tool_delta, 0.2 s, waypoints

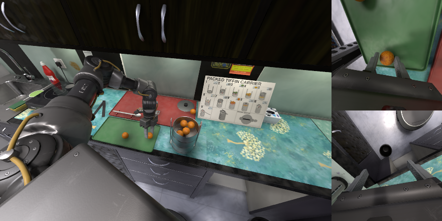R 605 330 -108, 0 100 0, -84 0 54, 110. L -103 623 436, -6 94 -32, 56 30 77, 43. Base. Head 33 44. Camera 657, 0 69 72, 100 0 0

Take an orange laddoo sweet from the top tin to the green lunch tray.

R500500500 L499500486500500500511 B500500500
